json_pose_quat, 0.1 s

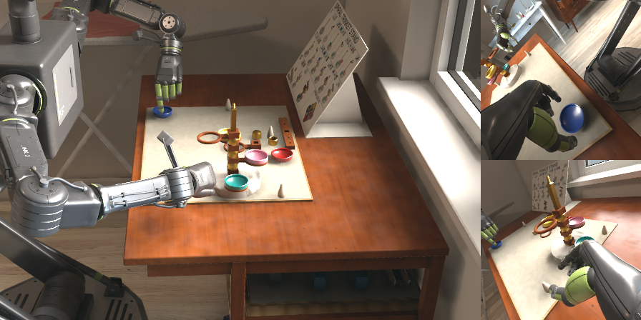R 394 -109 82, -46 66 -59, 82 57 0, 19, tips 15 23 124, 15 71 125, 7 43 74, -10 40 66, -21 39 60. L 270 351 50, 0 0 -100, 0 100 0, 47, tips 15 -5 124, 15 -89 126, 6 -44 74, -10 -41 66, -22 -39 60. Base. Camera 608 -1557 982, -5 86 -50, 100 7 2
{"right": {"position": [0.394, -0.109, 0.082], "rotation": [0.402, -0.413, -0.790, -0.210], "gripper": 0.019, "thumb": [0.015, 0.023, 0.124], "index": [0.015, 0.071, 0.125], "middle": [0.007, 0.043, 0.074], "ring": [-0.010, 0.040, 0.066], "little": [-0.021, 0.039, 0.060]}, "left": {"position": [0.270, 0.351, 0.050], "rotation": [0.000, -0.001, 1.000, 0.000], "gripper": 0.047, "thumb": [0.015, -0.005, 0.124], "index": [0.015, -0.089, 0.126], "middle": [0.006, -0.044, 0.074], "ring": [-0.010, -0.041, 0.066], "little": [-0.022, -0.039, 0.060]}, "base": [0.000, 0.000, 0.000]}

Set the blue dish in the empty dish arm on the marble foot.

{"right": {"rotation": [0.402, -0.413, -0.789, -0.211], "thumb": [0.016, 0.023, 0.124]}, "left": {"position": [0.266, 0.350, 0.035], "gripper": 0.046, "thumb": [0.015, -0.008, 0.124], "index": [0.015, -0.088, 0.126], "middle": [0.006, -0.043, 0.073], "little": [-0.021, -0.039, 0.060]}}
